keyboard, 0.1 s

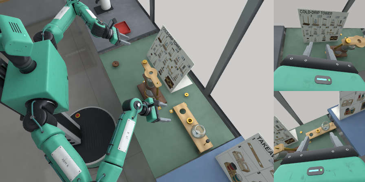R 78 864 357, 76 64 10, 14 -1 -99, 74. L -132 864 872, 76 64 14, 19 -1 -98, 46. Base. Camera 1215, -7 87 49, 100 8 0

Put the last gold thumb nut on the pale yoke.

R> d1 f1 s1 L> d1 B 9 -15 2.3
